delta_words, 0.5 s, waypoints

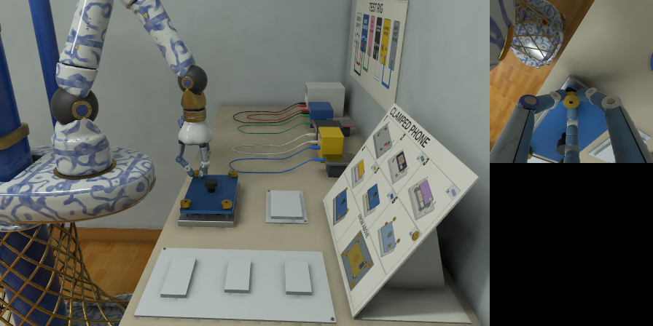R -132 449 1024, 0 100 0, 100 0 3, 18, tips 0 -17 147, 15 8 146, -13 10 146. Base. Camera 505, 0 38 92, 100 1 0

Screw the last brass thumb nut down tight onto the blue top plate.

R up 1 cw 36 close 15t500526485i470482478m524477478 B500500500
